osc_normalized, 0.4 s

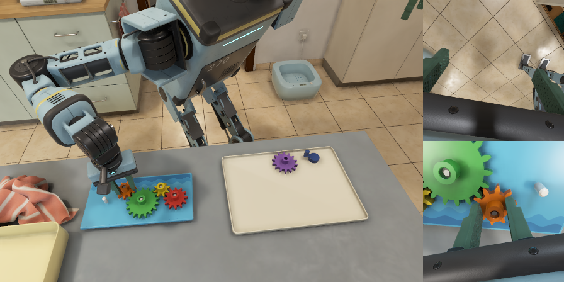R 246 -523 40, 2 2 -100, -32 -95 -2, 31. L 442 563 264, 0 0 -100, 0 -100 0, 110. Base. Camera 711 -571 673, -52 41 -75, 65 76 -3

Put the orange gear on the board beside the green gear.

[-0.001, 0.003, 0.091, 0.000, 0.000, 0.000, 0.34, 0.000, 0.000, 0.000, 0.000, 0.000, 0.000, -1.00, 0.000, 0.000, 0.000]
